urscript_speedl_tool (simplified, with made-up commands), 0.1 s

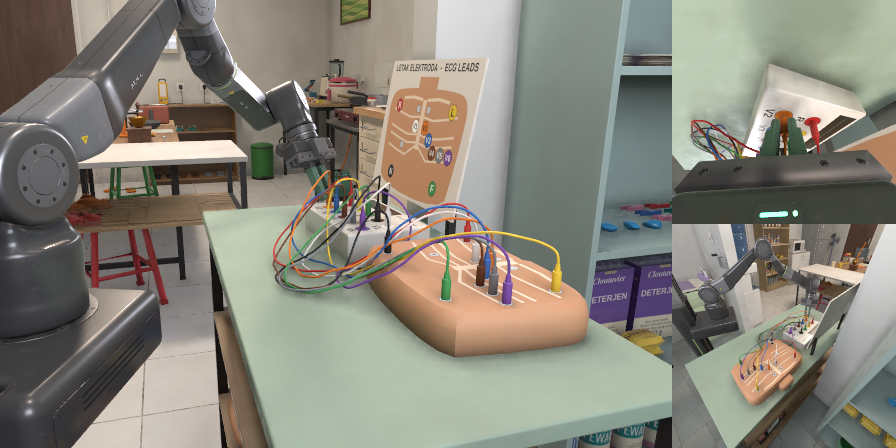R -22 259 1193, 37 86 -35, 68 0 73, 11. Camera 342, 0 26 96, 100 0 0

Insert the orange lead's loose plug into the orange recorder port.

speedl(in_tool([0.013, 0.001, 0.020, 0.00, 0.00, 0.00]), a=5)
rq_move(255)
